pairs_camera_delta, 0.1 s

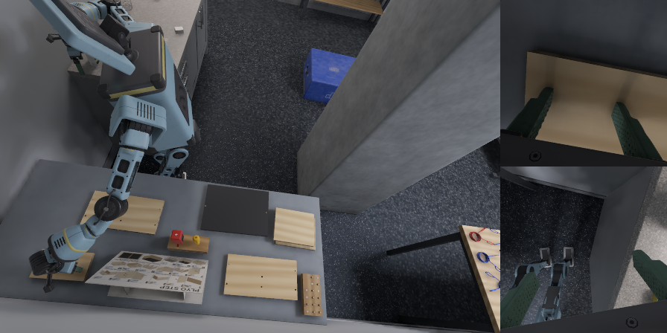R -889 -536 1255, -23 49 84, -35 -85 40, 110. L -805 459 1070, -15 49 86, -98 -15 -9, 70. Base. Camera 2058, 15 -47 -87

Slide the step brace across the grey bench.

R: position x=-1 y=+2 z=-1 rotation rx=+0.1 ry=+0.1 rz=+0.0 | L: position x=-19 y=-10 z=+18 rotation rx=+0.1 ry=+0.7 rz=-0.2 grip=+1 | base forward=+0 left=+0 turn_left=+0.0
